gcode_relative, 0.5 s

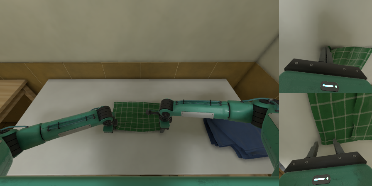R 479 -136 828, 0 0 -100, 100 1 0, 52. L 481 172 815, 16 0 -99, 99 -2 16, 1. Base. Head 0 49. Camera 133 0 1545, 66 0 -75, 0 -100 0

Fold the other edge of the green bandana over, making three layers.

T1 G91 G1 X-2.6 Y0.1 Z-4.8 A0.0 B-0.9 C0.0 S54.0
T2 G91 G1 X0.0 Y0.0 Z0.0 A0.0 B0.0 C0.0 S2.6
